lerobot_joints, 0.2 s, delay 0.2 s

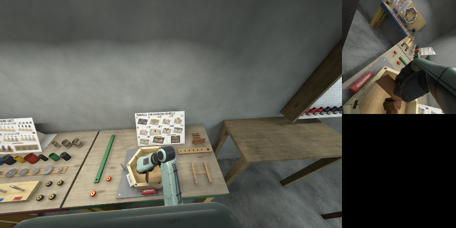R joints -97 4 120 38 -104 -73, -94 392 160, -2 22 -97, -100 -5 1, 2, tips 20 46 148, 30 67 149, 9 67 150, -14 52 68. Torso joints 755. Base. Head 86 42. Camera 36 84 902, 5 74 -67, 100 -7 0
{"j1.pos": -97.3, "j2.pos": 4.0, "j3.pos": 120.3, "j4.pos": 38.0, "j5.pos": -104.5, "j6.pos": -73.4, "grip.pos": 1, "thumb_x.pos": 19.9, "thumb_y.pos": 46.3, "thumb_z.pos": 148.4, "index_x.pos": 30.3, "index_y.pos": 67.4, "index_z.pos": 149.5, "middle_x.pos": 9.4, "middle_y.pos": 66.6, "middle_z.pos": 150.1, "ring_x.pos": -14.2, "ring_y.pos": 52.1, "ring_z.pos": 67.5, "t1.pos": 754.5, "forward.pos": 0.0, "left.pos": 0.0, "turn_left.pos": 0.0, "pan.pos": 86.0, "tilt.pos": 42.0}

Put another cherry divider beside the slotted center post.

{"j1.pos": -97.2, "j2.pos": 3.4, "j3.pos": 119.3, "j4.pos": 37.8, "j5.pos": -103.3, "j6.pos": -74.7, "grip.pos": 0, "thumb_x.pos": 24.2, "thumb_y.pos": 79.6, "thumb_z.pos": 133.3, "index_x.pos": 27.1, "index_y.pos": 50.5, "index_z.pos": 142.4, "middle_x.pos": 6.7, "middle_y.pos": 49.0, "middle_z.pos": 141.0, "ring_x.pos": -14.3, "ring_y.pos": 52.2, "ring_z.pos": 67.5, "t1.pos": 754.5, "forward.pos": 0.1, "left.pos": 0.0, "turn_left.pos": 0.0, "pan.pos": 85.9, "tilt.pos": 42.0}
